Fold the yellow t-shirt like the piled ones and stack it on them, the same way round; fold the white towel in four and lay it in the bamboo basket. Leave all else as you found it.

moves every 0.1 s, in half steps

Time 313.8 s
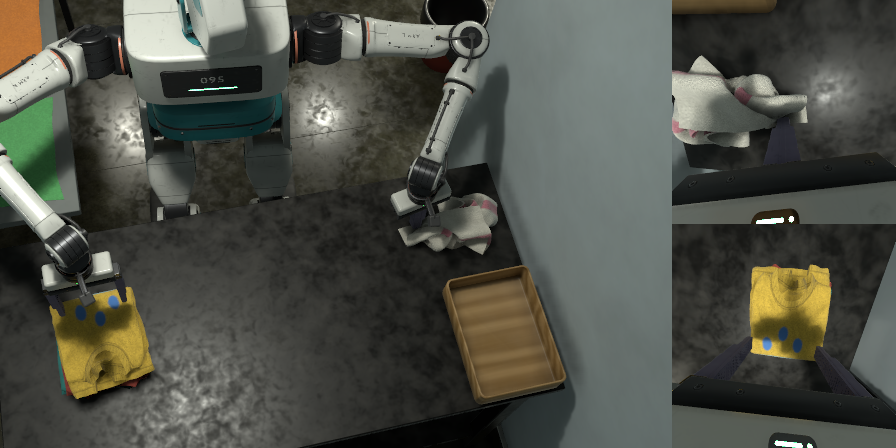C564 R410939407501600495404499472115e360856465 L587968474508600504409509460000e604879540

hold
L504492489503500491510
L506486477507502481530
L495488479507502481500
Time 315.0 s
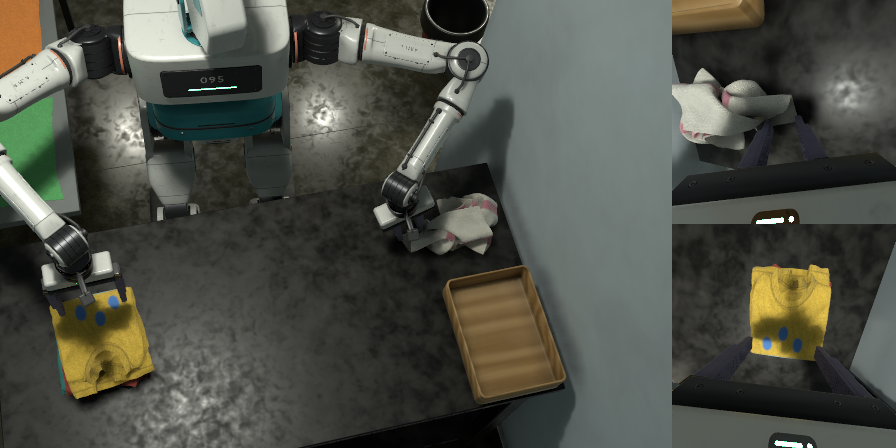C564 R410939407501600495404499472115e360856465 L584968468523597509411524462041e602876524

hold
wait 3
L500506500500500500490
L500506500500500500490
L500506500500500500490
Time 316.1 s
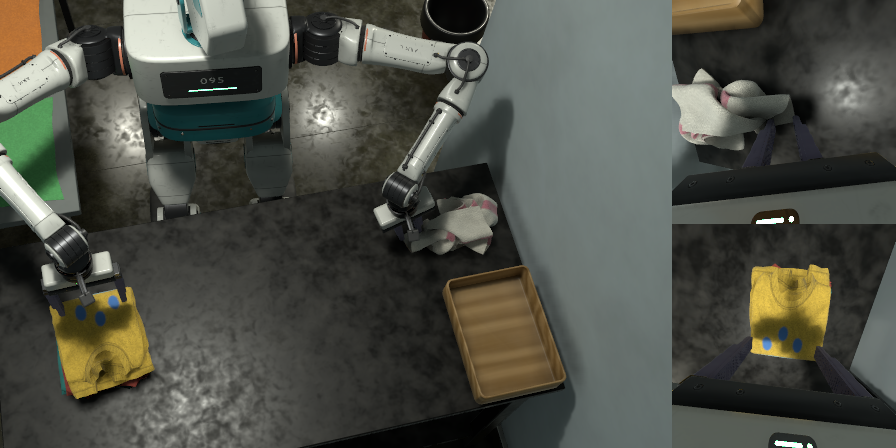C564 R410939407501600495404499472115e360857465 L584968468522597509411524462033e602877524

L501506503500500500490
L501506503500500500490
hold
L502504501502500501503
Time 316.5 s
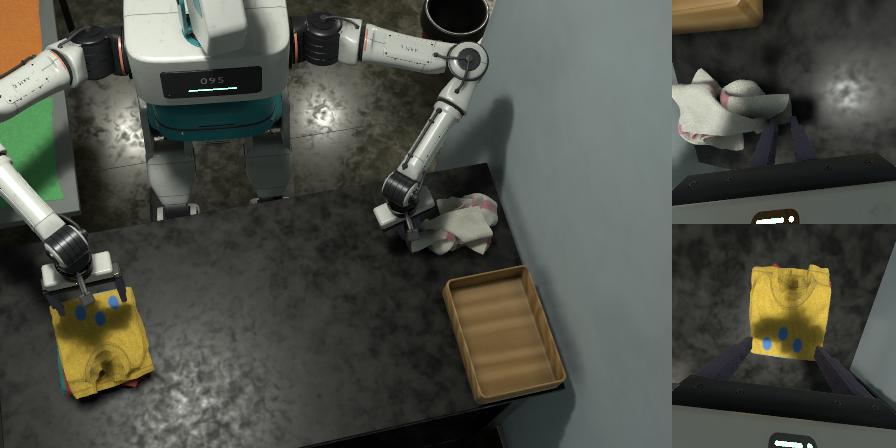C564 R410939407501600495404499472115e360857465 L584969468522597508411524462024e602877525

hold
L502504501500498500493
hold
hold
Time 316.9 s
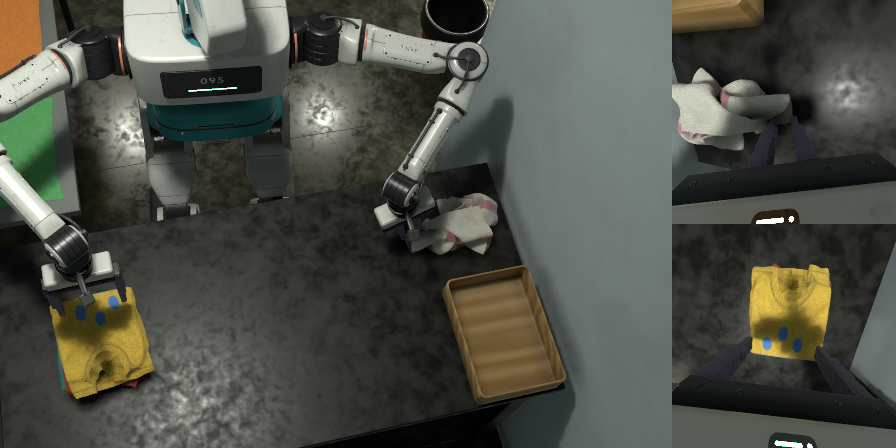C564 R410939407501600495404499472115e360857465 L584969469522597509411524462026e602877525

L500506500500500500490
hold
hold
L502504501500500500495
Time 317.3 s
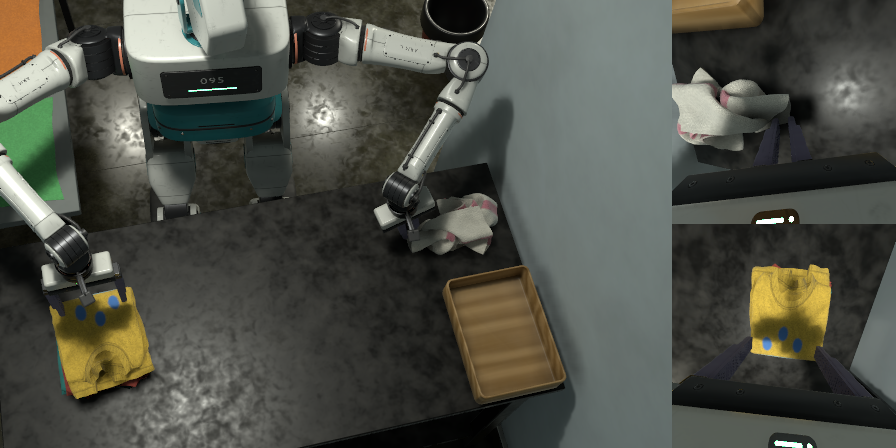C564 R410939407501600495404499472115e360857465 L584969468522597509411524462016e602877524

hold
hold
hold
L501504503503500499495
L503504503503500499495
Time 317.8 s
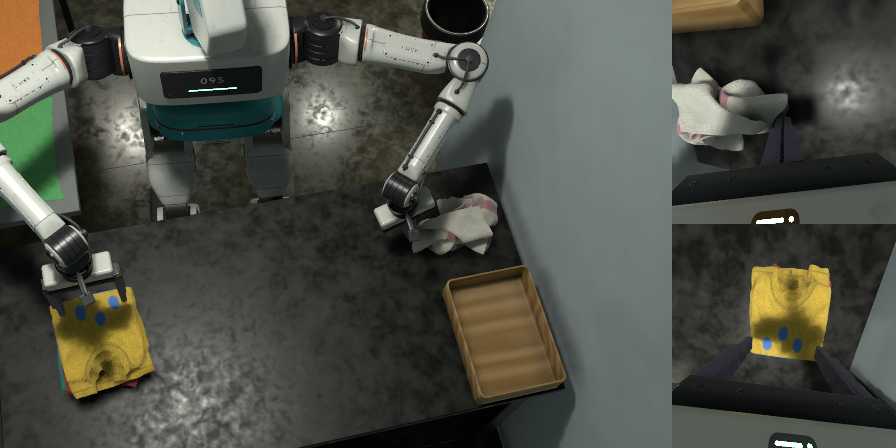C564 R410939407501600495404499472115e360857465 L584969469522597509411524462002e602877524

L502502501500500500500
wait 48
L502504501
hold
hold
hold
hold
hold
hold
L502498501
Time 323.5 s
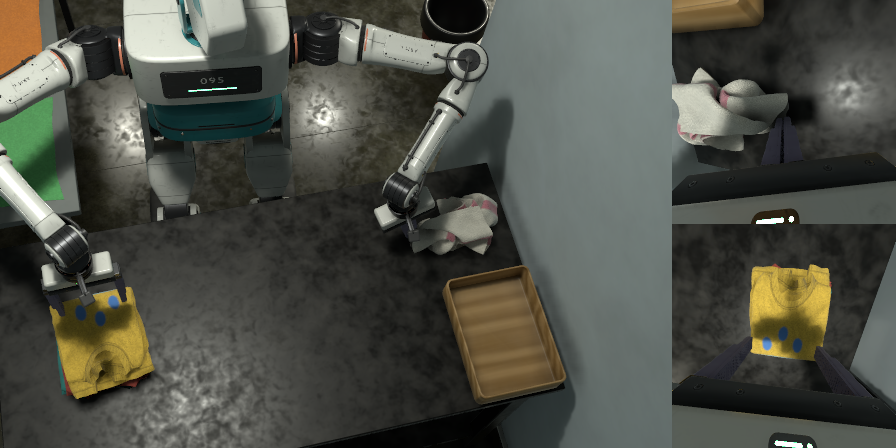C564 R410939407501600495404499472115e360857465 L584969469522597509411524462002e602877524

L502492501
L497482501
L495474502
L493470502
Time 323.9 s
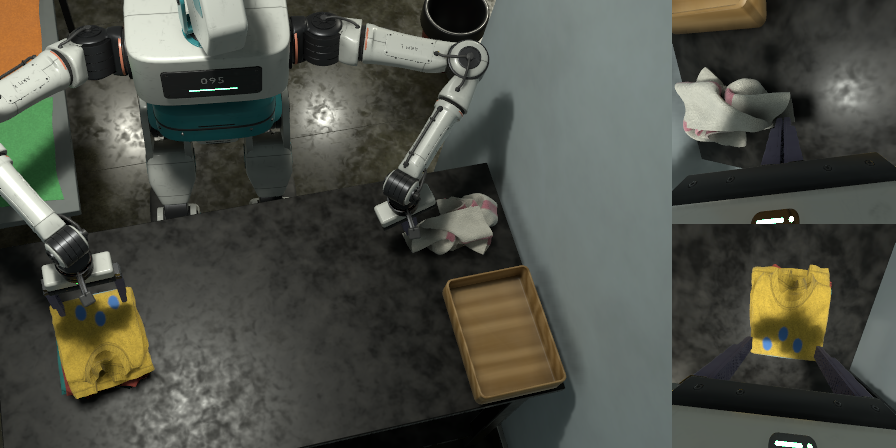C564 R410939407501600495404499472115e360857465 L584966469522597509411524462002e602876526

L493472502500500500495
L495482502
hold
hold
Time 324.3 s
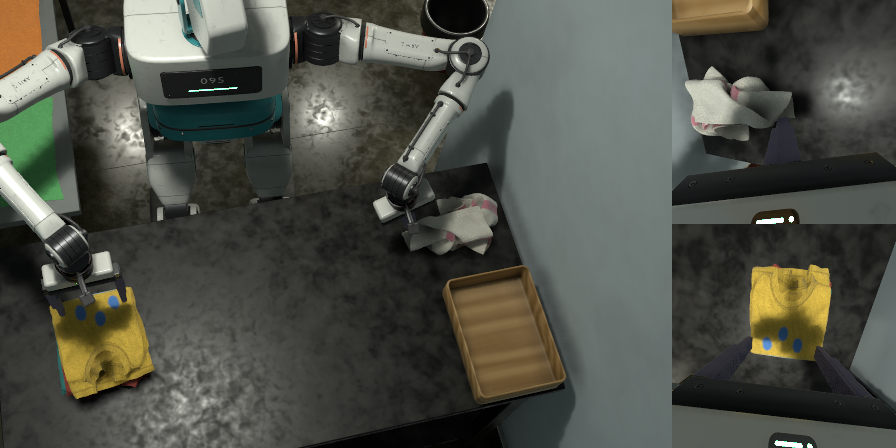C564 R410939407501600495404499472115e360857465 L582962469522597509411524462000e602876527

hold
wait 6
L500498500501516503500
L501496498502532505510
L501496496502536505508
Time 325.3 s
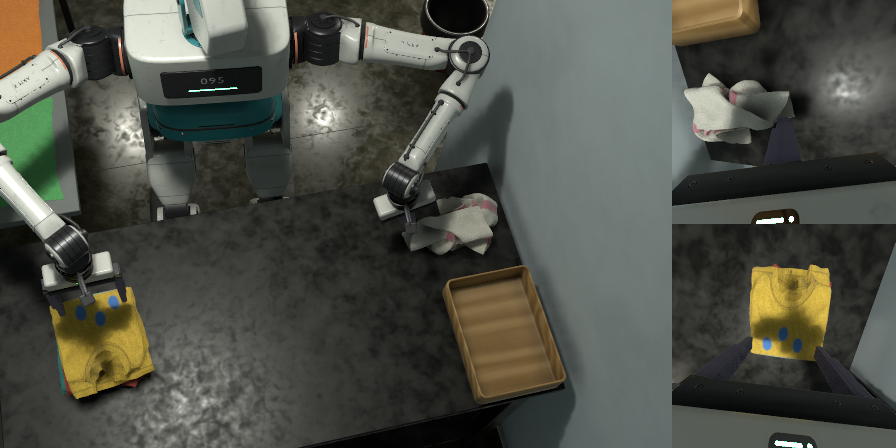C564 R410939407501600495404499472115e360857465 L583961469521597507406523473000e603876528

L501494496502538505514
L501494496502538505500
L501494496502536505512
L501492496502536505500
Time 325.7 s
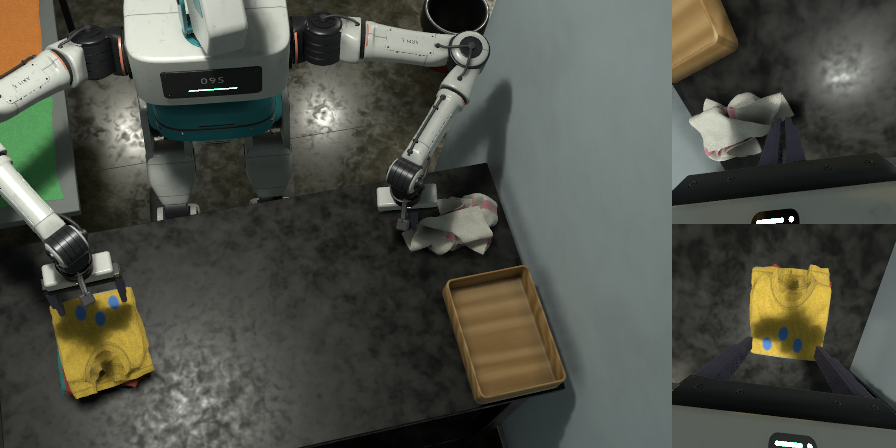C564 R410939407501600495404499472115e360857465 L583960468519598503402519501014e603877531

L501492496502536505516
L502494494503536503500
L504494495503536503508
L504492495502536505500
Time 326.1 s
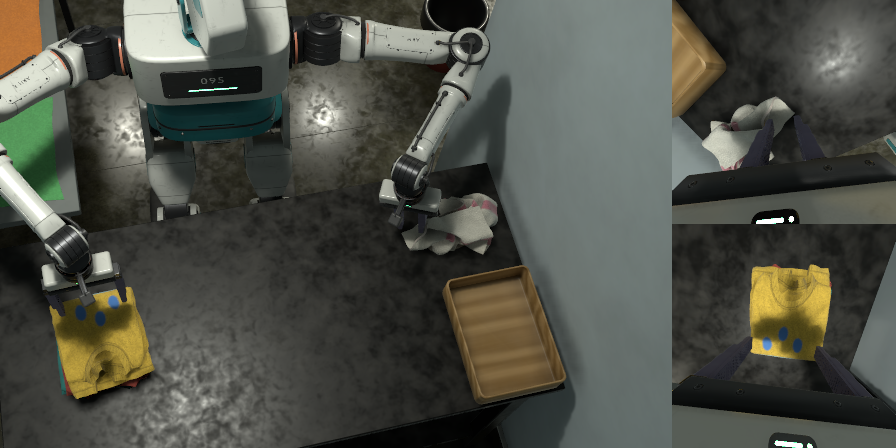C564 R410939407501600495404499472115e360857465 L583958467516599501405515529038e603877534

L505492493502536505508
L503494493502536505500
L503494493502536505508e499494502
L505494493502536505500
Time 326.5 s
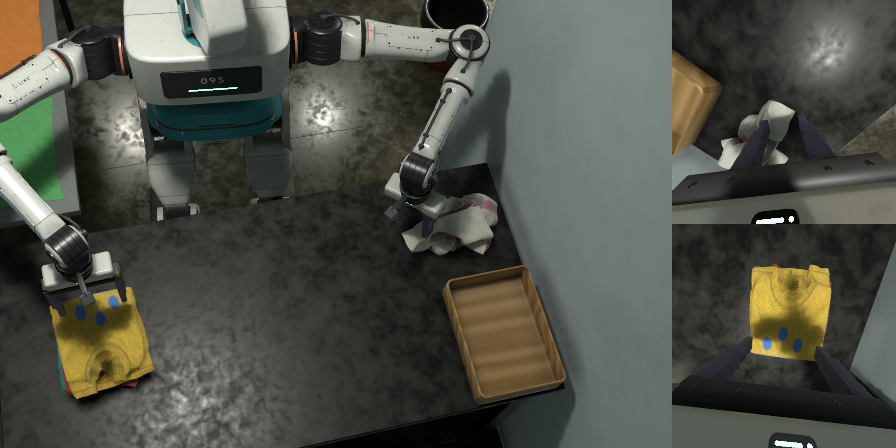C564 R410939407501600495404499472115e360856465 L584957466512599499417511554054e603877536

L505496493502536505508
L503498493502538505500
L503498491502538505509
L505500493503536503500
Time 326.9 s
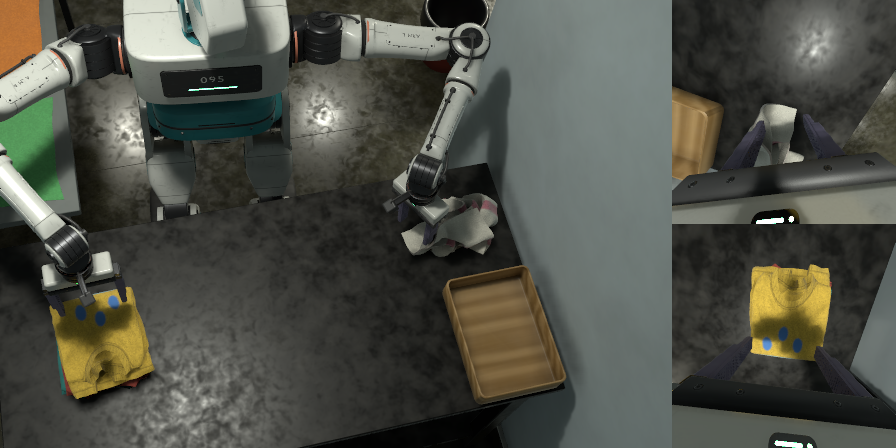C564 R410939407501600495404499472115e360856465 L585956464507600498435506576071e603877536

L503502493503536503508
L503502493502536505500
L502502494502536505505
L501504496502536505500
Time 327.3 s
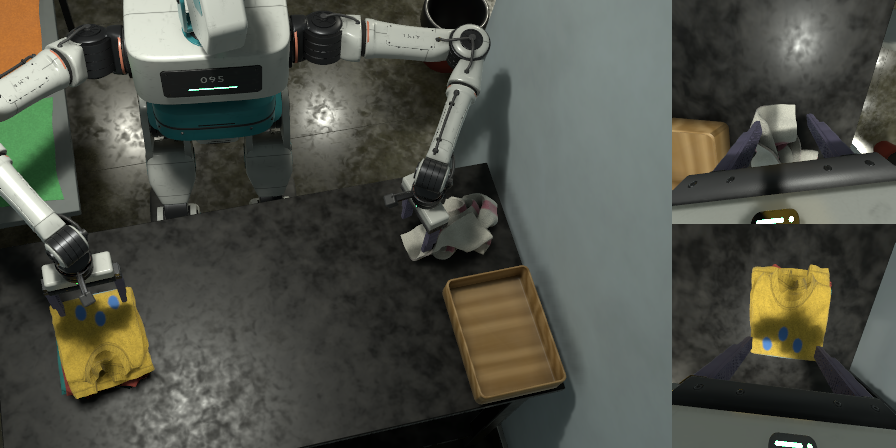C564 R410939407501600495404499472115e360856465 L586957463503600499458503591084e603877535

L501506498502536505500
L501506498503526503500
L501508498501516503500
L500520500
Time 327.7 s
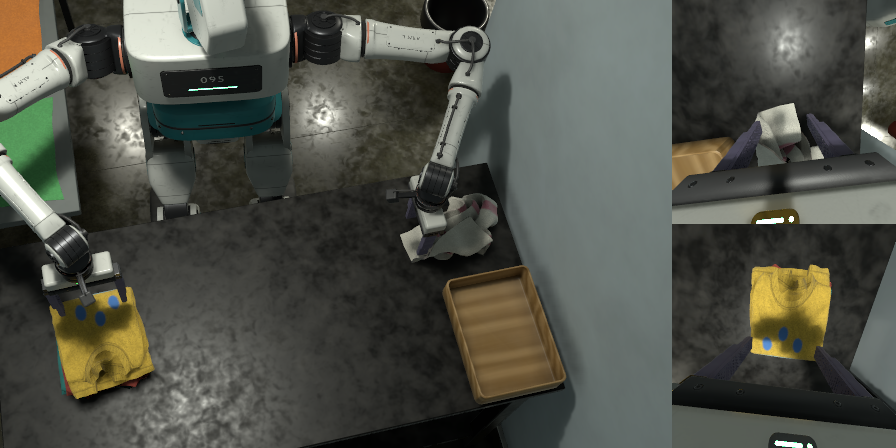C564 R410939407501600495404499472115e360856465 L586958462500600500478500598084e603877534

L499534502500502500500
L500538500
L501534498
L500528500
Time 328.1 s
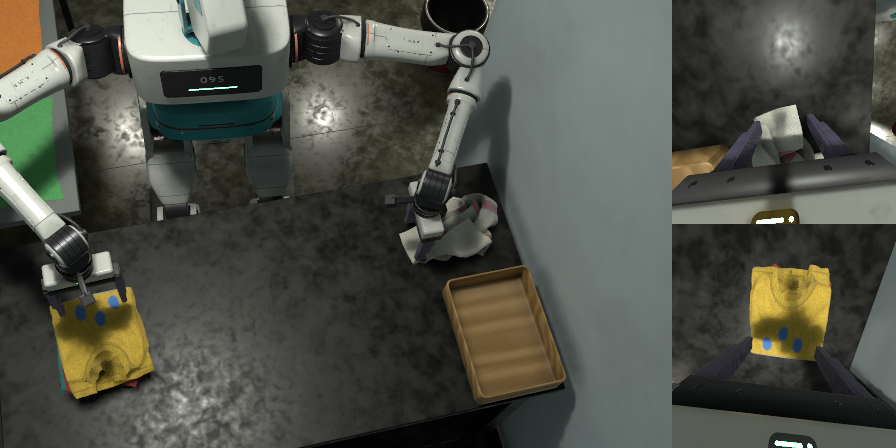C564 R410939407501600495404499472115e360856465 L586965462500600500479500598084e603878532

Re499500502 L499520502e500496494
L500512500
L500504500
hold
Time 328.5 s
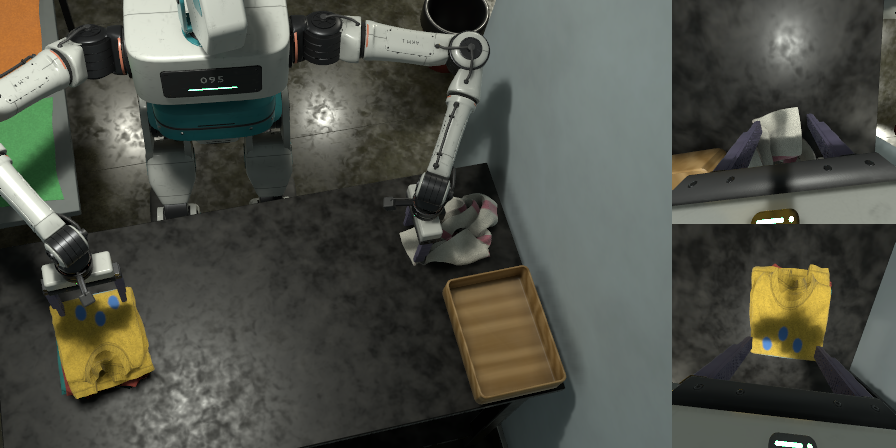C564 R410939407501600495404499472115e360856465 L586968462500600500479500598084e603877532

hold
hold
L500506500496500499500
L500508500492500499492
L499508502490500498500
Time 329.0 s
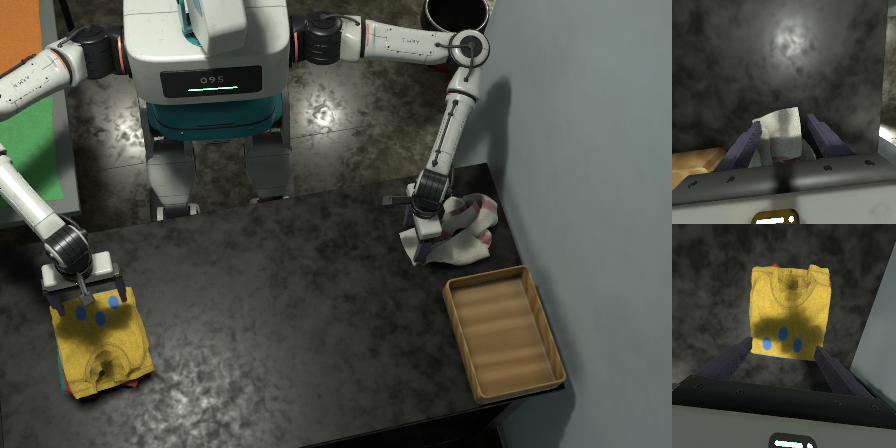C564 R410939407501600495404499472115e360856465 L586969462501600497479503598084e603878534

L500506500492500499482
L501504498
L501504496500500500479
L502504494500500500500
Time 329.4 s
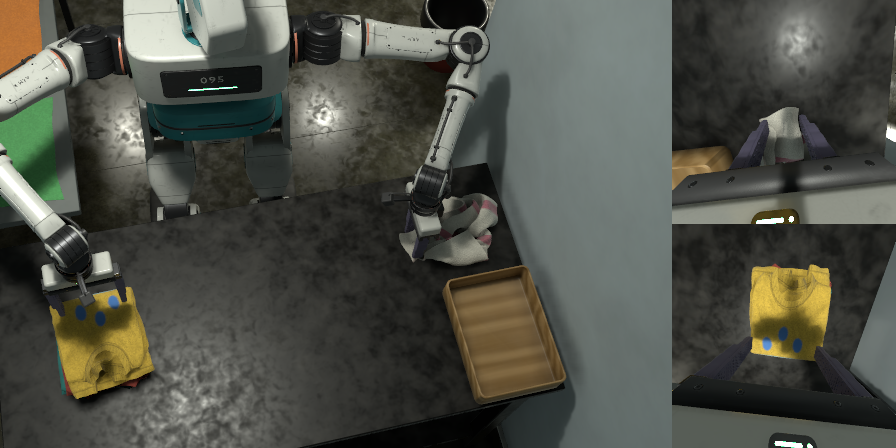C564 R410939407501600495404499472115e360856465 L586969461502600491479509597055e603878536

L502504494500500500490
L503504491498500499500
L503504491498500499490
L504504489498500499490
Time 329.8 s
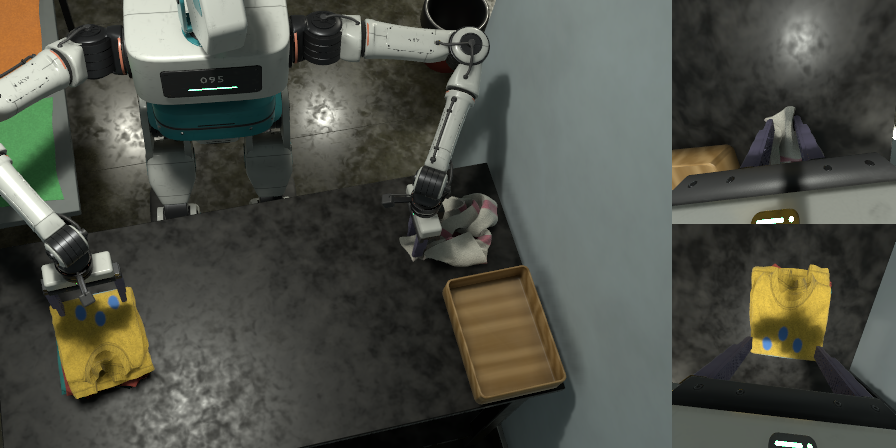C564 R410939407501600495404499472115e360856465 L586969459502599489479511597035e603878535

L502504488500500500490
L503504486498500499490
L504504489497500501490
L504502489497500501490
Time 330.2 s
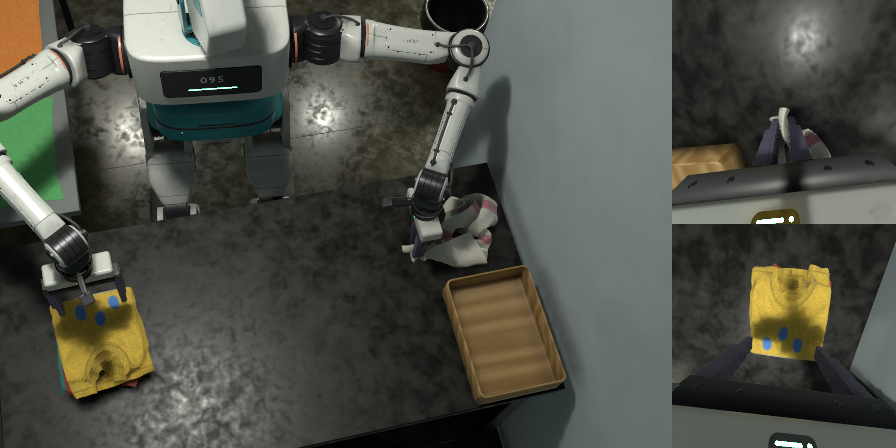C564 R410939407501600495404499472115e360856465 L587969456503599487479513597016e603878534

L503504491498498499492
L504504489496498499492
L503504491496500499500
L503504491
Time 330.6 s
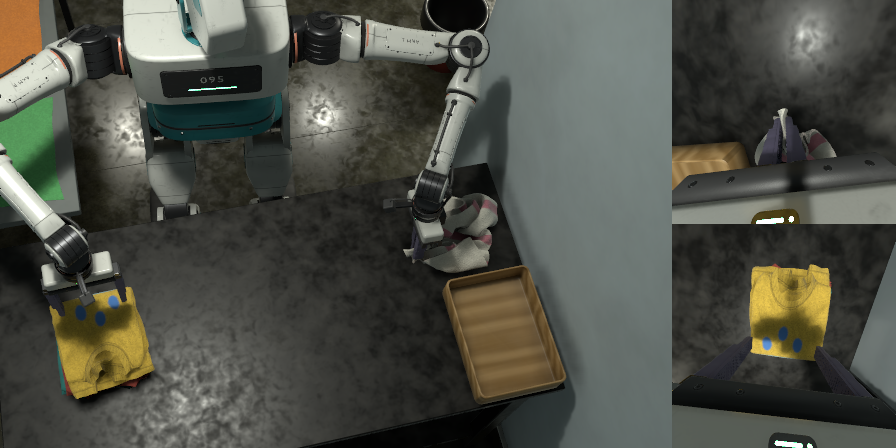C564 R410939407501600495404499472115e360856465 L587968454503599485479515596008e603878533

L503504493
hold
hold
hold
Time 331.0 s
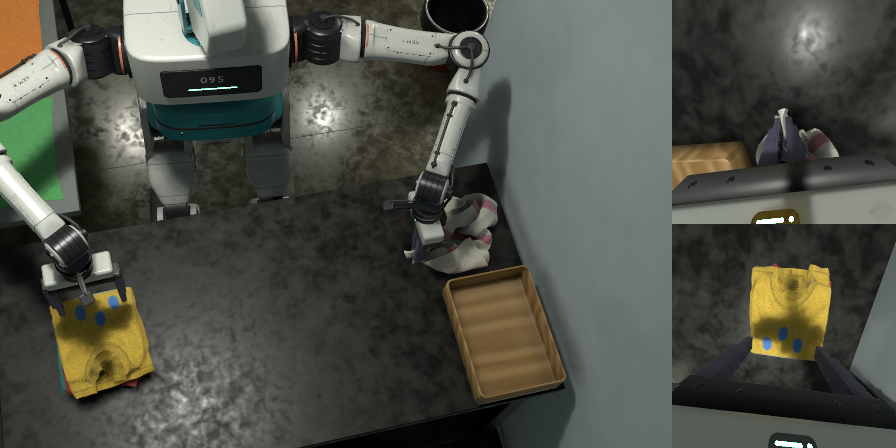C564 R410939407501600495404499472115e360856465 L588968453504599485479516596008e603878532

R502496501495494496497 L498490499499500502496
R501492503491488490494 L496474499497500503497
R500490504492486488500 L496464500496502505500
R502490507492484488491 L496458500496502505500
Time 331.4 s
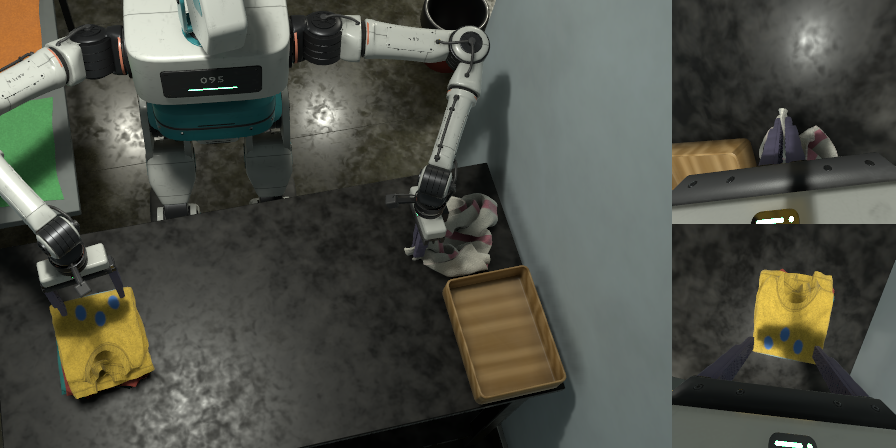C564 R411937408508599490407504463106e355857468 L587962453501598483479517596006e603878535

R502488507491484490500 L494458500497500503500
R502488507491486490497 L492454499497500503500
R502488507492486488500 L490452498497500503500
R502488507492484488497 L490452498497500503500
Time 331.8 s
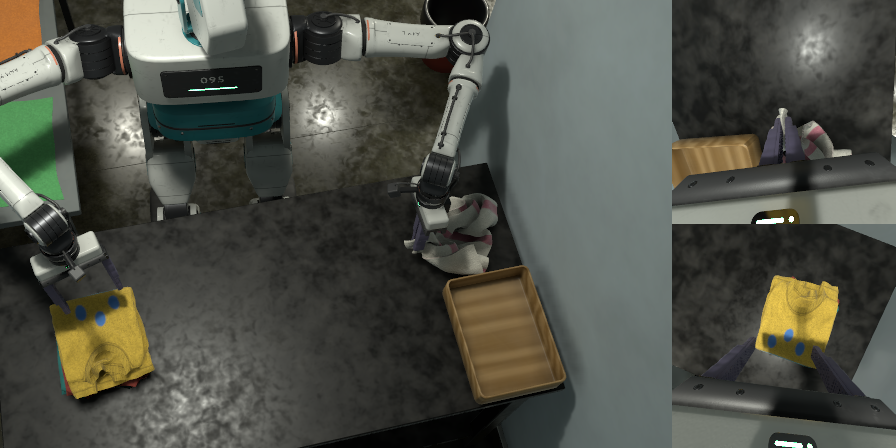C564 R411935409518597484412508452100e349860474 L585952453499598480479519596006e604878539

R503486510491484490500 L487450500497500503500
R503486510491486490497 L485446499497502503500
R503486510492486488500 L485446499497502503500
R504486512492484488497 L484444498496500505508
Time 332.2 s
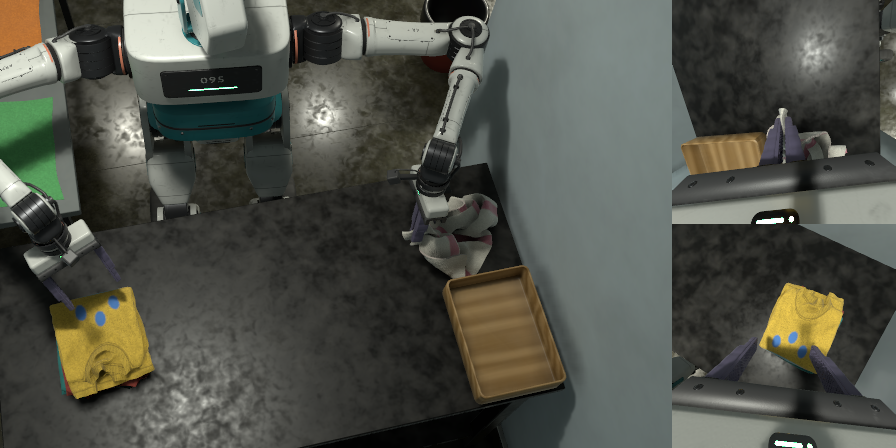C564 R412932412528594480419511442094e343863480 L582940453496597477479521595006e604877541

R504484512491484490500 L482442497496500505500
R504484512491486490496 L479442499497500503500
R506484513492486488500 L477442498497502503500
R506484513492484488497 L475440497497502503506
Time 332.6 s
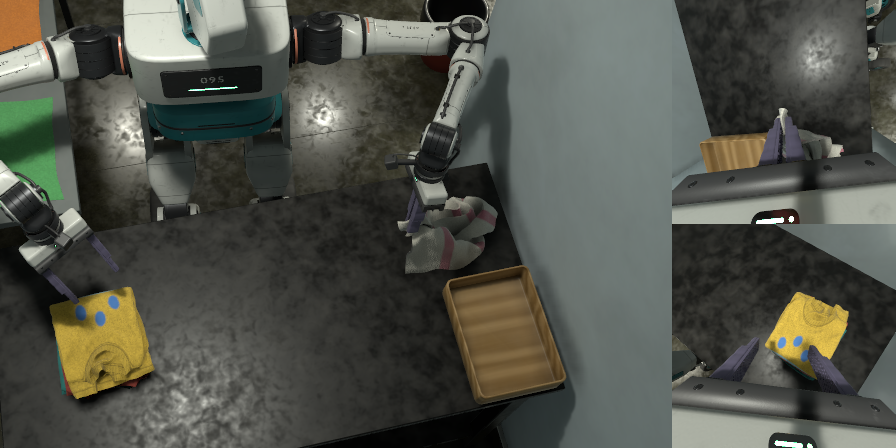C564 R413928414538590477428513432087e339866487 L577927452493596475479523595006e603876540

R505486515491484490500 L475440497497500503500
R507486515491486490497 L474440497497500503500
R509484516492486488500 L472438496496500505500
R509484516492484488497 L470438495496500505505e497478486
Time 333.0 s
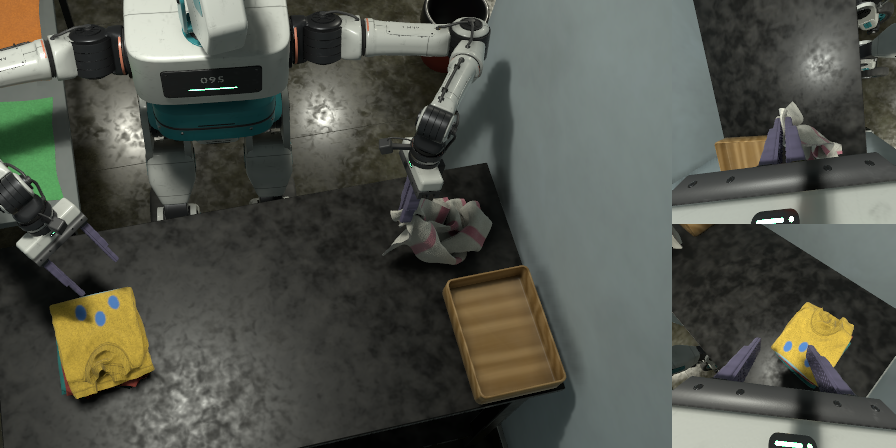C564 R414924418548584475437513423081e336869492 L571913452490595472478526594006e603873538

R510484514491484490500 L470438495497502503500e497472484
R512484515491486490497 L468438494497502503500
R511484517492486488500 L465440496497500503500
R511484517492486488497 L465438496497500503490
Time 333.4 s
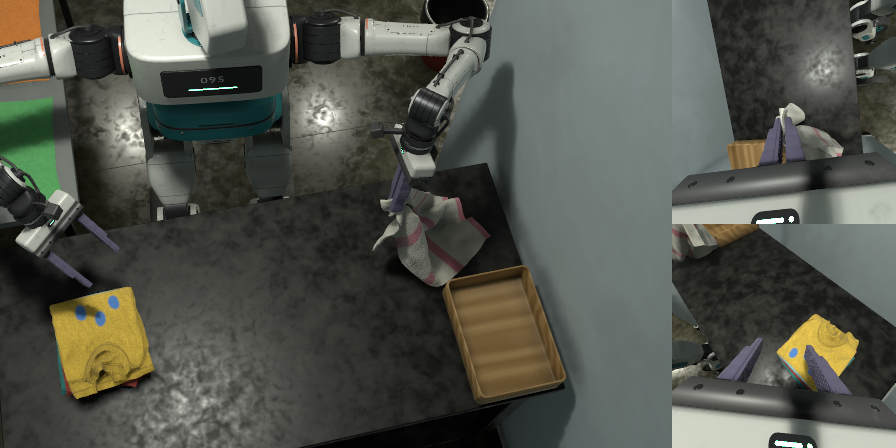C564 R416921421556579475446512417078e333872497 L565901451488595470478527594006e603868533

R511486517492484488500 L463440495496500505500
R513488518492484488497 L463440495496500505500
R515486516491486490500 L462440494497502503500
R515486516491486490497 L462442494497502503500
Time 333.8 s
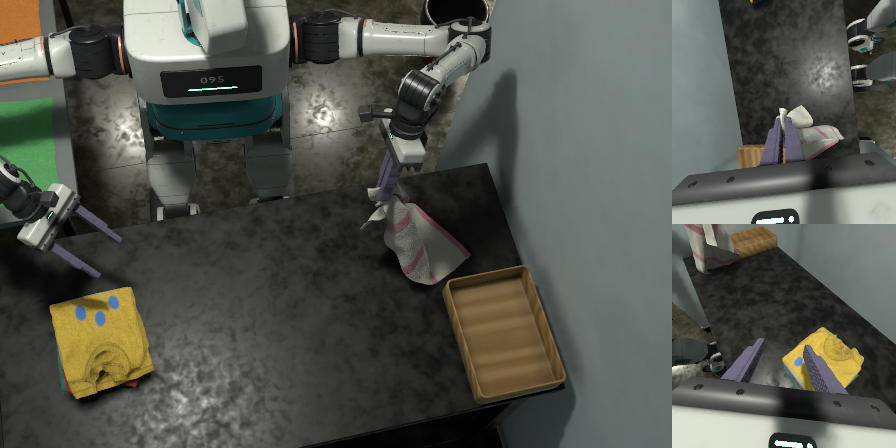C564 R419918425565573477457510410072e332874501 L557888450485594468478528593005e601861527

R515488516492484488500 L460444494494500504500
R515488516492484488497 L460444494494500504500e485464482
R513488516491486490500 L460444494
R515488516491486490500 L460446494497500503500
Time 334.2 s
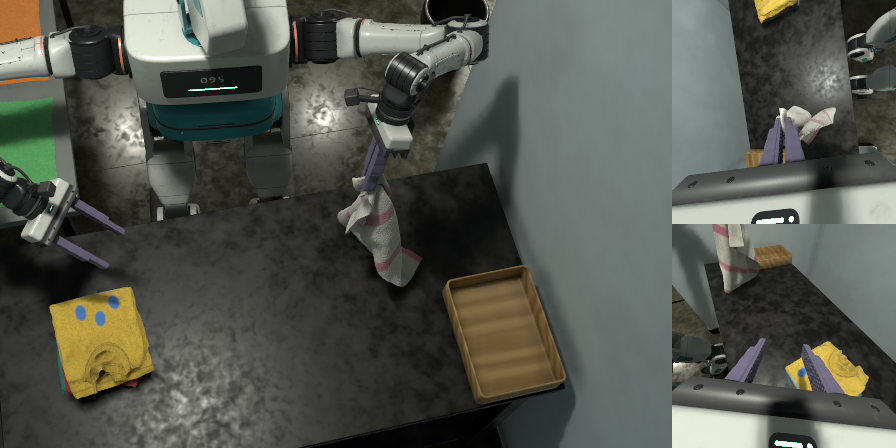C564 R423915429574565480470506405066e331876504 L546874448483592465477531592005e597853522

R517490517492484488500 L458450493496500505500
R517490517492484488500 L458450493494502504500
R513490516492484488500 L458452493494502504500
R513490516491484490497 L458454493
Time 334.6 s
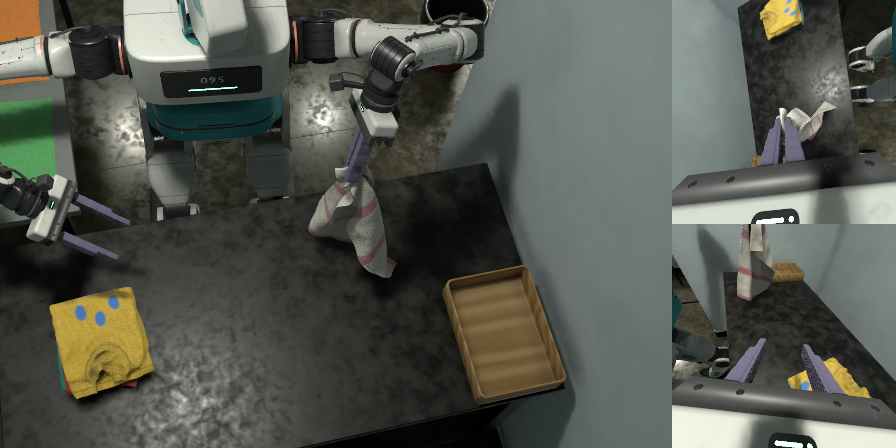C564 R426913432580558485481502402066e331877505 L538864447480591463477533592005e593847517

R516492514491486490500 L459454491497500503500
R516492514492486488500 L458456493494500504500e479468488
R516492514492486488500 L458460493494500504500e479470492
R514492514491486490500 L460462494495500502500
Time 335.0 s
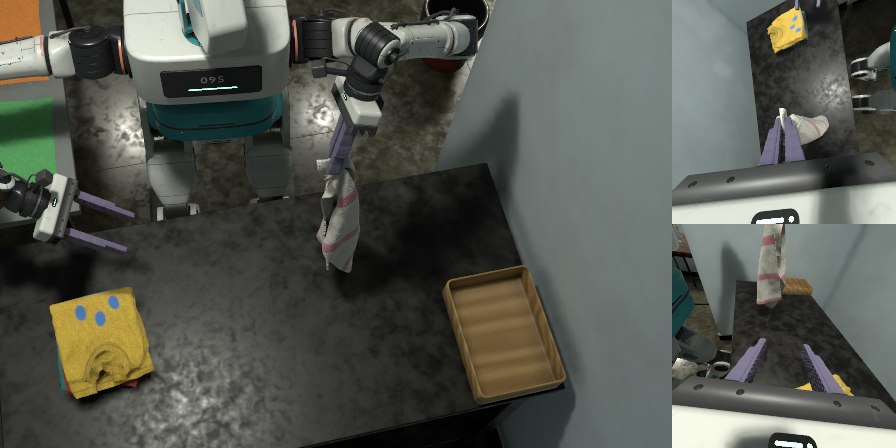C564 R430911435587549491493495400066e331877505 L528854445478589460476535591005e588839513

R513494511492488493500 L460466492497502503500
R513494511496492494500 L460468492
R513496511 L462470492497500501500
R511496511 L464470493
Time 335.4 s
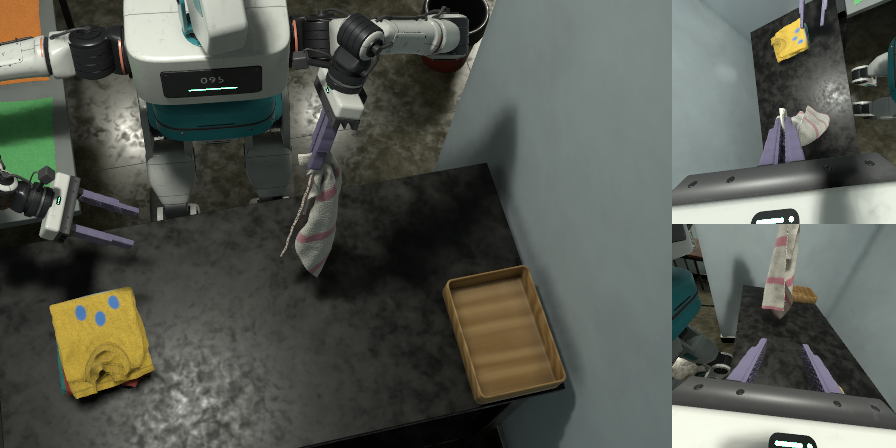C564 R433910438589546494497492400063e331877504 L520847444476588460477535591005e582834509

R509496510 L466474494
R510498508 L468478494
R509498505 L468480494e475478493
R509498505 L472482494e478480496
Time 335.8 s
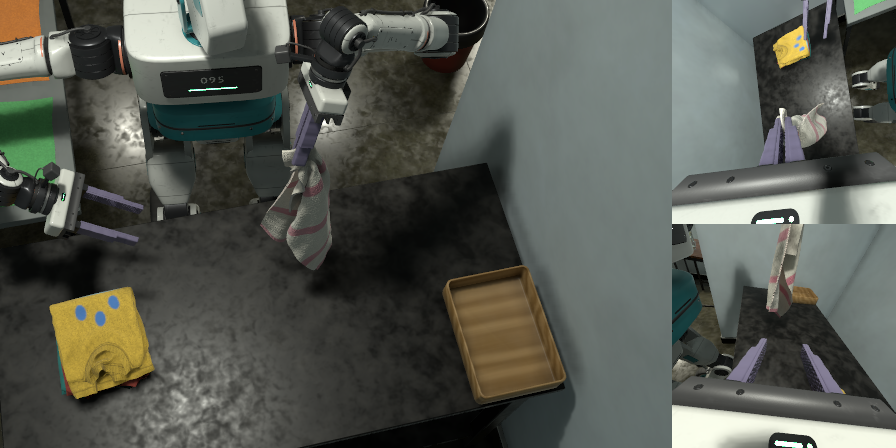C564 R435909439588546494497492400063e331877504 L512842443476588459477535591005e576829506

R505498504 L484490496
hold
R500500500 L500500500
hold
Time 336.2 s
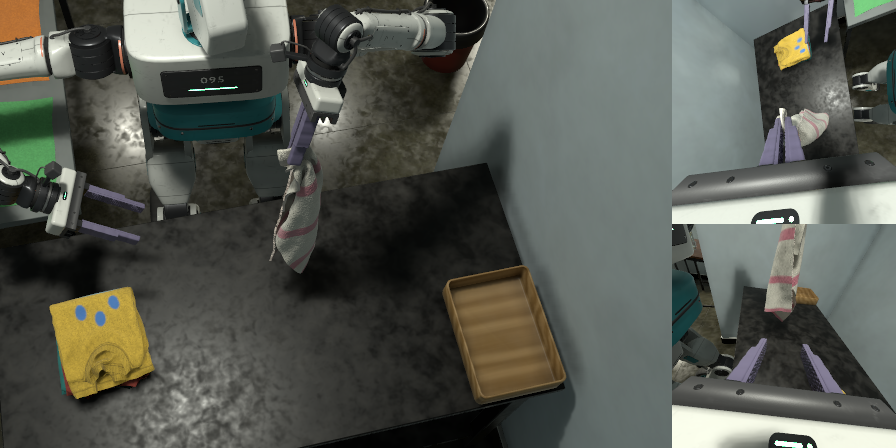C564 R435909440588546494497492400063e331877504 L511841442476588459476536590005e574827506

hold
hold
hold
hold
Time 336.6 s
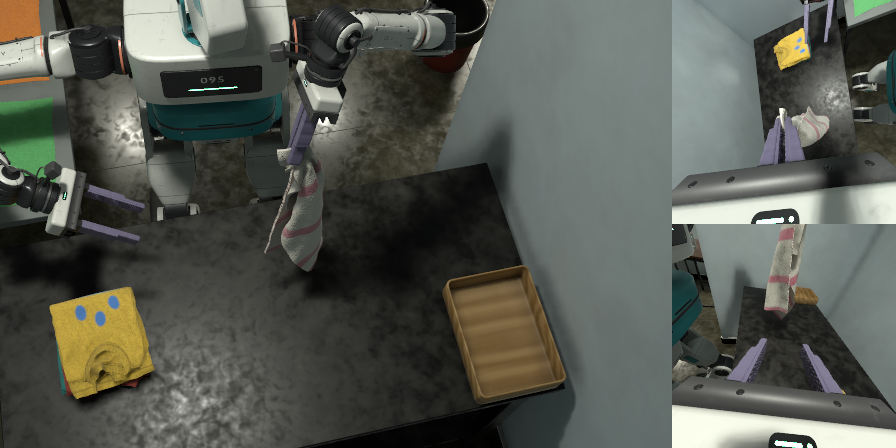C564 R435909440588546494497492400063e331877504 L511841442476588459477536590005e574827506

hold
hold
hold
hold
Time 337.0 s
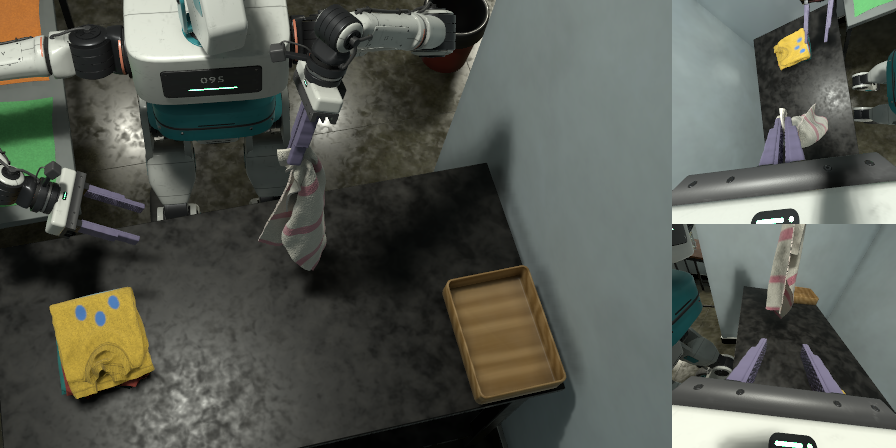C564 R435909440588546494497492400063e331877504 L511841442476588459477536590005e574827506

hold
hold
hold
hold
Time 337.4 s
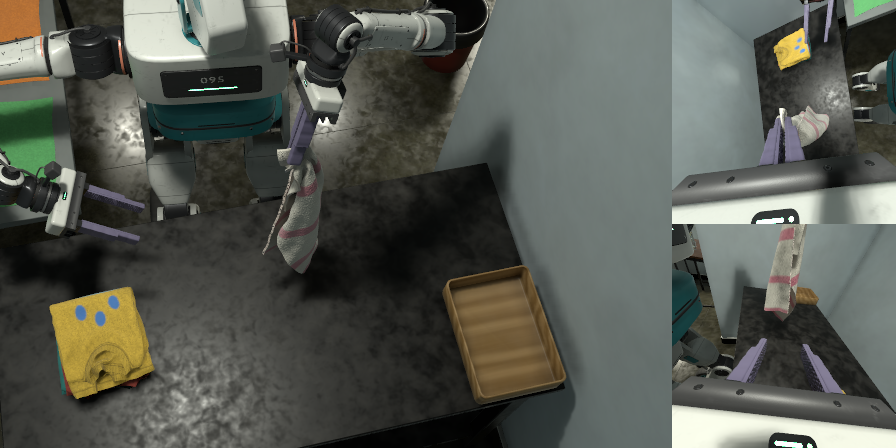C564 R435909440588546494497492400063e331877504 L511841442476588459477536590005e574827506

hold
hold
hold
hold
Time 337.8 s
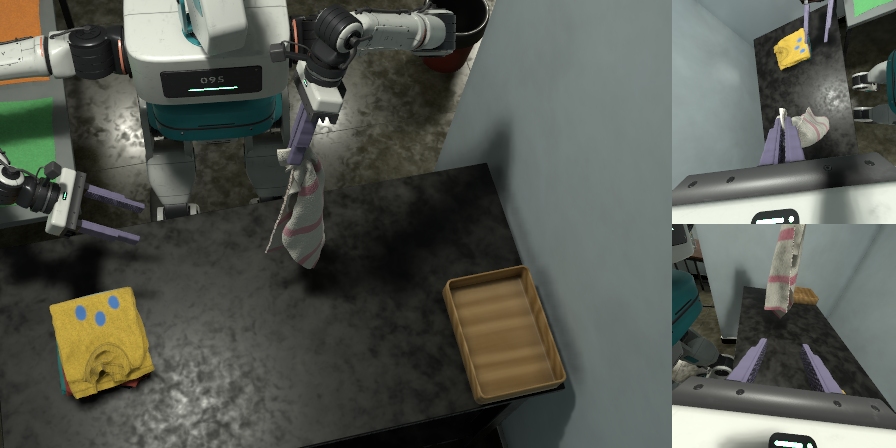C564 R435909440588546494497492400063e331877504 L511841442476588459477536590005e574827506

hold
hold
hold
hold
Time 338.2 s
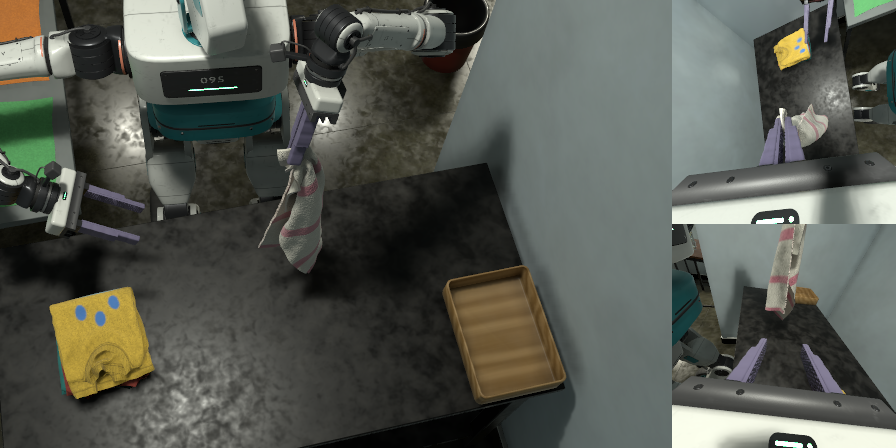C564 R435909440588546494497492400063e331877504 L511841442476588459477536590005e574827506

hold
hold
hold
hold
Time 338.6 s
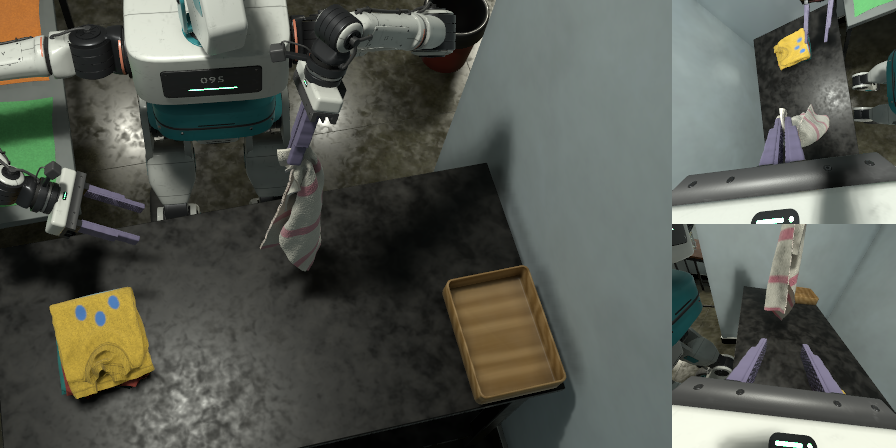C564 R435909440588546494497492400063e331877504 L511841442476588459477536590005e574827506

hold
hold
hold
hold
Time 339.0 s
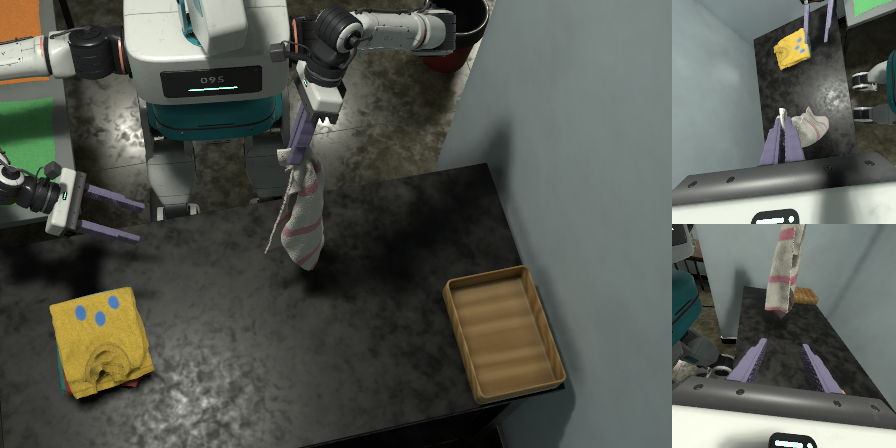C564 R435909440588546494497492400063e331877504 L511841442476588459477536590005e574827506

hold
hold
hold
hold
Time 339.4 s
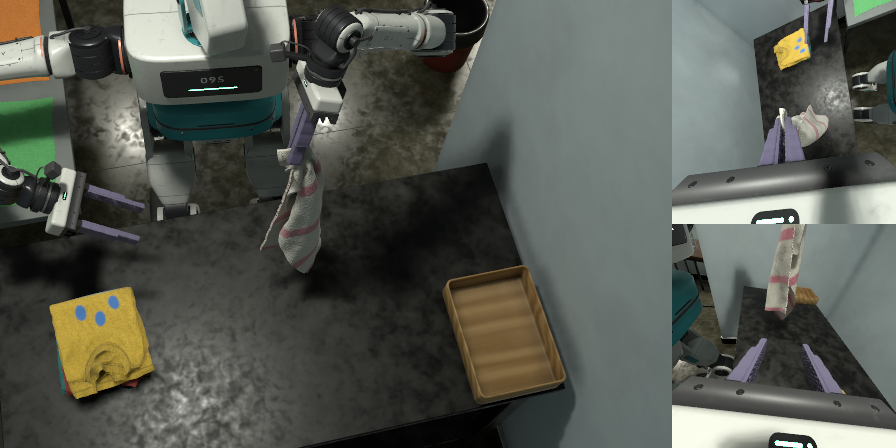C564 R435909440588546494497492400063e331877504 L511841442476588459477536590005e574827506

hold
hold
hold
hold
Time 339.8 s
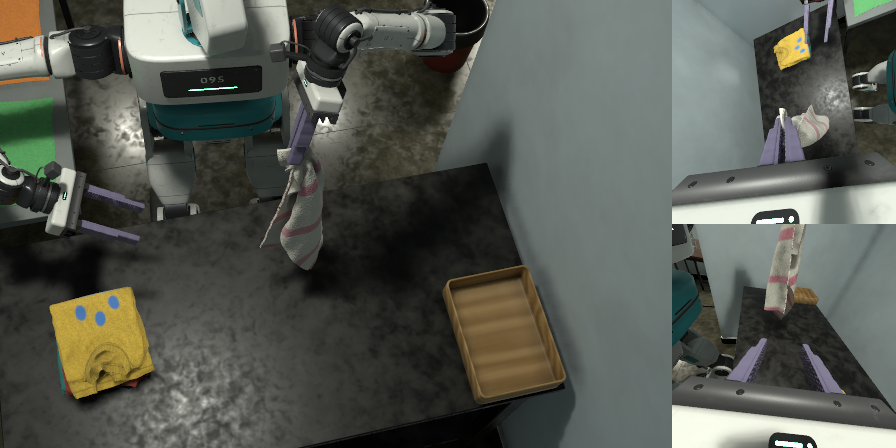C564 R435909440588546494497492400063e331877504 L511841442476588459477536590005e574827506

hold
hold
hold
hold
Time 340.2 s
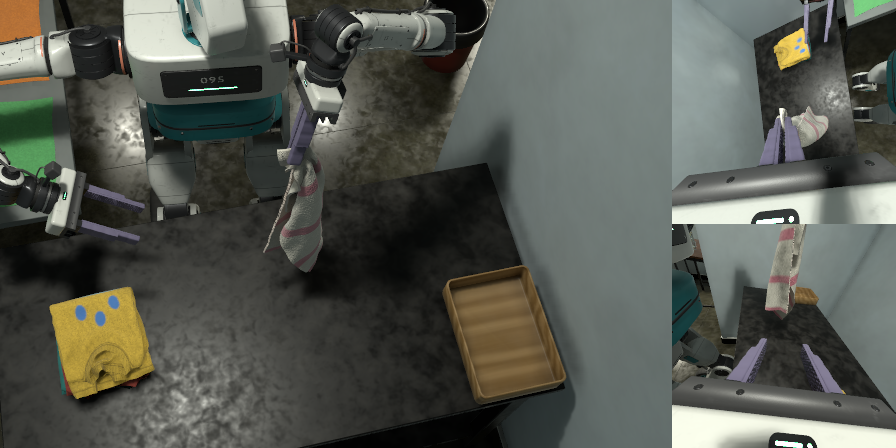C564 R435909440588546494497492400063e331877504 L511841442476588459477536590005e574827506

hold
hold
hold
hold
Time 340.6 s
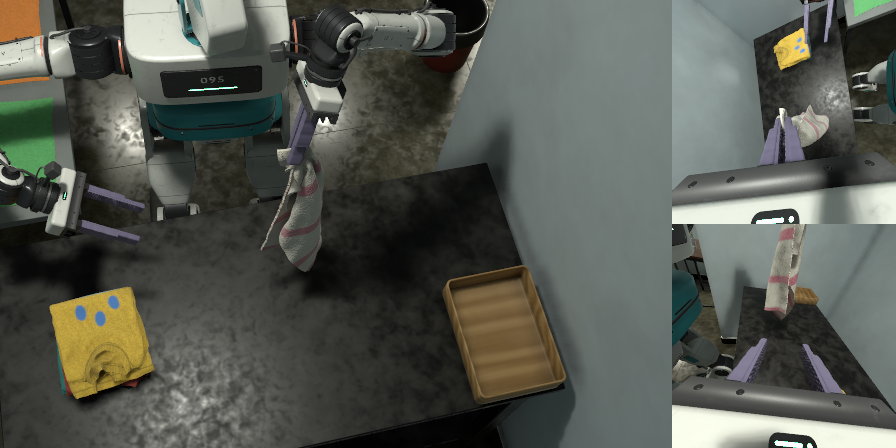C564 R435909440588546494497492400063e331877504 L511841442476588459477536590005e574827506

hold
hold
hold
hold
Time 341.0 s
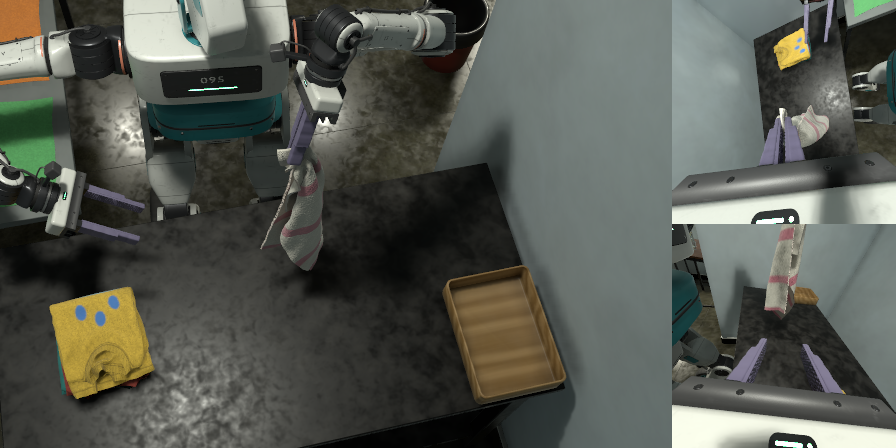C564 R435909440588546494497492400063e331877504 L511841442476588459477536590005e574827506

hold
hold
hold
hold
hold
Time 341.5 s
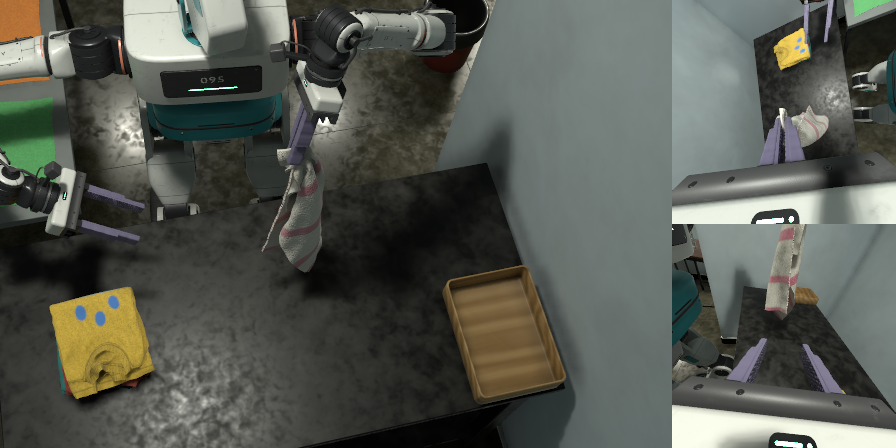C564 R435909440588546494497492400063e331877504 L511841442476588459477536590005e574827506

R517504496501492496497
R535508492503486493495
R547512490505484493500e524476436
R551512489505484493500
